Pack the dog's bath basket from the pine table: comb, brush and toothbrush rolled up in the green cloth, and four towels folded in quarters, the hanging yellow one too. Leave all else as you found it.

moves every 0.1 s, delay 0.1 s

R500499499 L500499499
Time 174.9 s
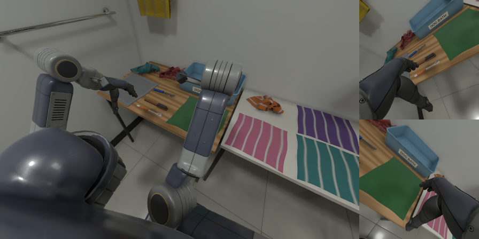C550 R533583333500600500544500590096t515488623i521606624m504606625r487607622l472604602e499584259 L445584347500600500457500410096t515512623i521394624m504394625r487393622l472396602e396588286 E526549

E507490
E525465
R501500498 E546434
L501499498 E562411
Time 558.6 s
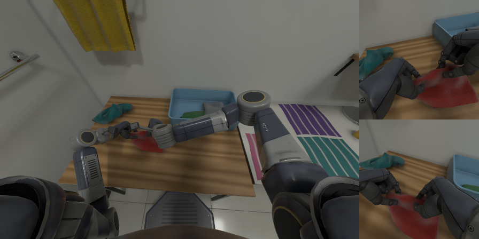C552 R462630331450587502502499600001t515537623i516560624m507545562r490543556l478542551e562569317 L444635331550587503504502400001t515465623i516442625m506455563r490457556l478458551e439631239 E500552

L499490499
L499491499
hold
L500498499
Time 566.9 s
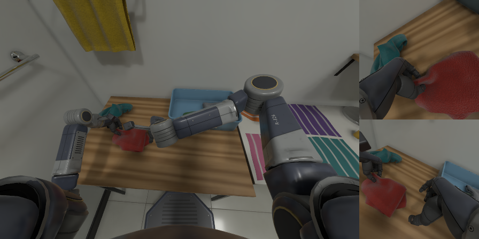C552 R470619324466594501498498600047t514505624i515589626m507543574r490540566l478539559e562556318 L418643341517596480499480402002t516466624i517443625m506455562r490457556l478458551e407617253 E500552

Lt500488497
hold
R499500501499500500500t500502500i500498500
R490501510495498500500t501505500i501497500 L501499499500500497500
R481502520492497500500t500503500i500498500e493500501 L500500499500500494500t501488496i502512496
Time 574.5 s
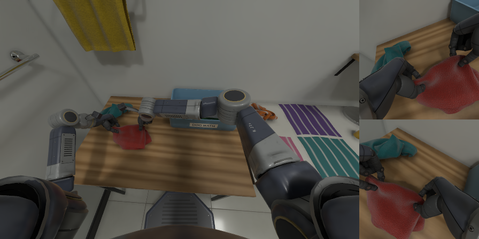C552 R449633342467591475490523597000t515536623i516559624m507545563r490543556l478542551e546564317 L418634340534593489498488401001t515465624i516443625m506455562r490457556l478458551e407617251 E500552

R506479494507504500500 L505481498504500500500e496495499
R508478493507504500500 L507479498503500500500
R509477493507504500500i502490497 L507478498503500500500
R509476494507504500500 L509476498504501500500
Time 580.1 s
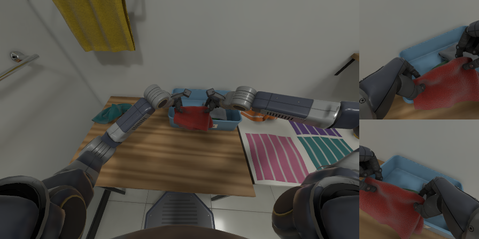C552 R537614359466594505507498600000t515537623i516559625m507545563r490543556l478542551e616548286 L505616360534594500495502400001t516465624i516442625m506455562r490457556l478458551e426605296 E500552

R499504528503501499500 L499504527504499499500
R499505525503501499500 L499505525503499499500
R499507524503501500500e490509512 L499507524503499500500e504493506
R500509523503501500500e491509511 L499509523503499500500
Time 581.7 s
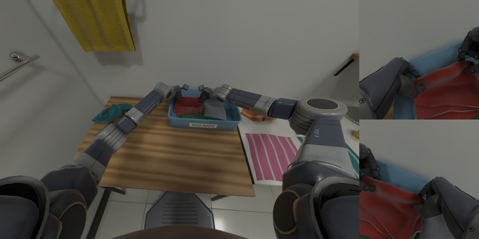C552 R537633397467593515511487599000t515537623i516560625m507545563r490543556l478542551e598565305 L504632399534593513499514401001t515465624i516442625m506455562r490456556l479459550e437598305 E500552

R500510509 L499522508
R500506507 L499522504
hold
hold
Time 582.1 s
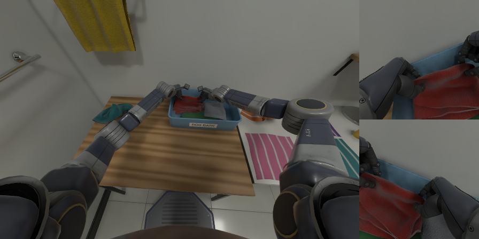C552 R537637401467593516511487599000t515537623i516560625m507545563r490543556l478542551e595567308 L505633404531594515499516401001t515464624i516442625m506455562r490456555l479459548e440596308 E500552

Ll499499502
Lt501489496
Lt501490497i502512496
R499496496 L498499496t501489496i502513495
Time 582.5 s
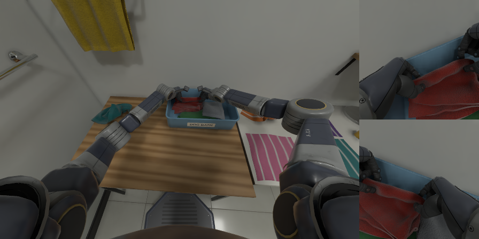C553 R537637400467593515511488599000t515537623i516560625m507545563r490543556l478542551e595566305 L505638402533594512499513401001t515464624i516442625m506455562r490456556l478458550e440597305 E500552

R498497497
R498498497 Lt501491497i502511496
Lt500495499i501507498
Lm500500502r500501501l501500501
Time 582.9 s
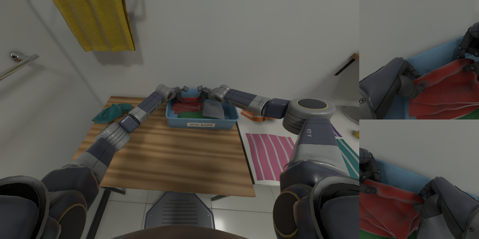C552 R536636399467593515511487599000t515537623i516560625m507545563r490543556l478542551e595566305 L505638402534593512499513401001t515465624i516442625m506455562r490456556l478458550e440597305 E500552

Lt500494499i501508498l501501502
R499499499 Lt500495499i501507498r500501501
Lt501493498i502509497
Lt501491497i502511496
Lt501489497i502512496m500500499r500500499l500499499
Lt501489497i502513496
Lt501487496i502514495
Lm500500499
Li502514495
Lr499499499
hold
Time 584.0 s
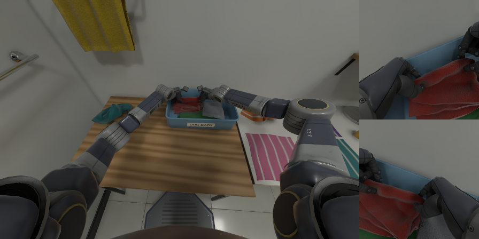C552 R536636399467593516511487599000t515537623i516560625m507545563r490543556l478542551e595566305 L504638402534593512499513401001t515465624i516443626m507455563r490457556l478458551e440597305 E500552

hold
R500495498 L500495498
R501490497 L501490497
R502485495 L502485496t501489497i502512496
R501483493 L502483494t500493498i501508497
R500481493e505489498 L501481493t500494499i501507498m500500501r500501501l500500501
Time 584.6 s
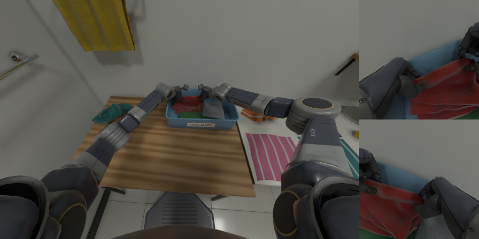C552 R537633398467593516511487599000t515537623i516560625m507545563r490543556l478542551e597564304 L505635401534593512499513401001t515465624i516442626m507455563r489457556l478458551e440597305 E500552

R500479493e505486498 L500479492m500501502l500501502e494494502
R500476491e506484496 L500476491t500494498r500501502e493492503
R498471488499499500500e507482496 L499471489499500500500t500493498i501509497m500501502
R498468485e507480494 L498468485498501500500l501500501e497493503
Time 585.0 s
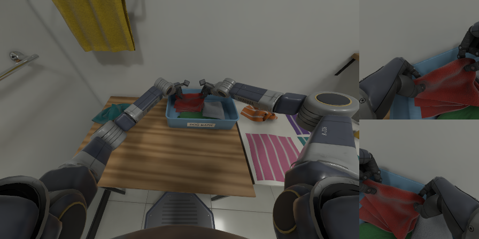C552 R537624395467593516511487599000t515537623i516560625m507545563r490543556l478542551e600558303 L505626398534593512499513401001t515465625i516441626m507456564r490458557l478459552e437595306 E500552

R497465483499499500500e507478493 L497464483m500500501e493492504
R496466482498500500500e507480492 L497466482499501500500
R495467481498500500500e506481492 L496467482498501500500t501492498i502510497
R491469481498499500500e503481494 L492469481t500493498i501508498
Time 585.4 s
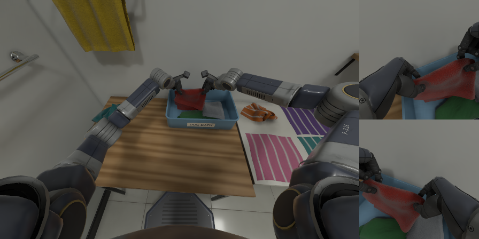C552 R536609389467593513510489599000t515537623i516559625m507545563r490543556l478542551e604549299 L504611391534593510498511401001t515465625i516442626m507456566r490458558l478459553e433592307 E500552

R486471480e499479496 L486471480i501509498
R480473479499499500500 L479473479498501500500i501509497
R474476478 L474476477t501490497i502510496m500500499r500500499l500500499
R470481477498499500500e492497506 L471481477498501500500t501489497i502511496m500499498
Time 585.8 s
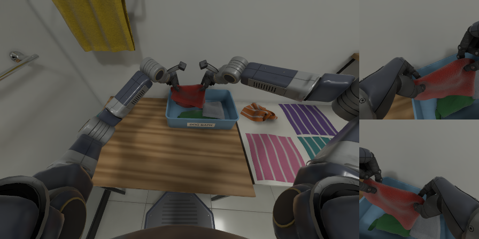C552 R530597380467594511509491599000t515537623i516559625m507545563r490543556l478542551e605540297 L499599383534594507497509400001t515466625i516443626m507456566r490458558l478459553e427590306 E500552

R469487476e491503509 L470487477t501487496i502513496r500499498
R469494476498499500500e490500509 L469494476498500500500t501487496i502514495l500499499
R469498476e487497510 L469498475498500500500t501485495i503515494m500500499
R466500475498499500500e483496512 L467501474498500500500r500500499
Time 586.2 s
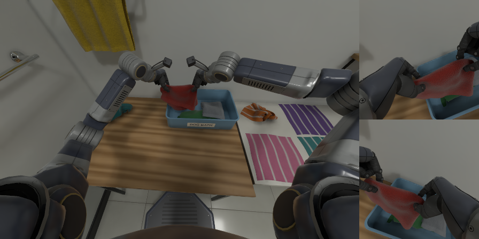C552 R518591370467594509508494599000t515537623i516559625m507545563r490543556l478542551e601538299 L486593373535594505497507400001t515465625i516443626m507455564r490457557l478459552e418592301 E500552

R464501474e480496513 L465501474498500500500i502515495
R463502474498498500500e477497514 L463501474
R463502474e474499515 L462502473498500501500
R462502474499499500500e472498515 L462502473498500501500t501487496i502513495
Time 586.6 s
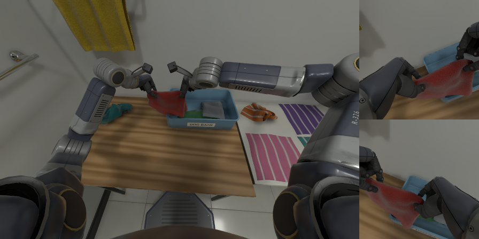C552 R502591359466594506506496600000t515537623i517559625m507545563r490543556l478542551e593536305 L471593362535594503497505400001t515465625i516444626m507455563r490457556l478458551e409597291 E500552

R462503473498499501500e470499514 L462503473498500500500t501485495i503515494
R463503474498498501500e468501513 L463503473498500500500
R464503474e468501512 L465503473
R467504474499499500500e467501510 L467504473498500500500
